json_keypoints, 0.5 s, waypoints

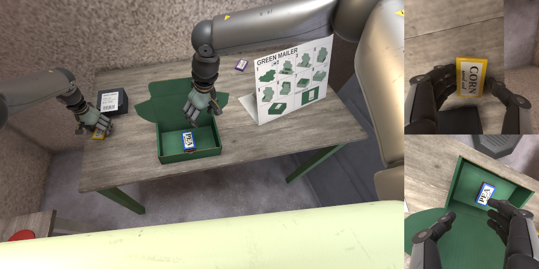R 549 -46 981, 3 5 -100, -52 85 3, 60, tips 0 -40 145, 23 38 146, 0 38 147, -23 38 146. L 634 415 820, 1 0 -100, 17 98 0, 58, tips 0 39 145, 23 -38 147, 0 -37 146, -23 -37 146. Base. Head -6 58. Camera 125 -6 1539, 52 -5 -85, -10 -100 0
{"right": {"points": [545.7, -52.1, 1101.1, 569.7, -79.7, 980.1, 527.9, -11.8, 982.5], "thumb": [0.0, -39.6, 145.1], "index": [23.0, 37.5, 146.4], "middle": [0.0, 37.8, 146.5], "ring": [-23.0, 37.7, 146.4]}, "left": {"points": [633.6, 414.2, 939.6, 641.1, 453.2, 819.8, 627.6, 376.1, 819.4], "thumb": [0.0, 38.8, 144.9], "index": [23.0, -38.2, 146.5], "middle": [0.0, -37.1, 146.3], "ring": [-23.0, -37.1, 146.3]}, "base": [0.0, 0.0, 0.000], "head": [-0.100, 1.018]}

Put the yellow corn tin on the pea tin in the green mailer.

{"right": {"points": [589.0, -135.4, 1164.0, 622.3, -131.2, 1043.9, 557.7, -109.5, 1046.1], "thumb": [0.0, -30.6, 144.1], "index": [23.0, 33.1, 146.5], "middle": [0.0, 32.3, 146.6], "ring": [-23.0, 33.3, 146.4]}, "left": {"points": [633.2, 415.0, 940.2, 638.9, 443.1, 820.4, 629.2, 387.8, 820.1], "thumb": [0.0, 36.8, 145.0], "index": [23.0, -29.5, 146.6], "middle": [0.0, -34.8, 146.4], "ring": [-23.0, -33.6, 147.4]}, "base": [-0.1, -0.1, 0.000], "head": [-0.103, 1.018]}
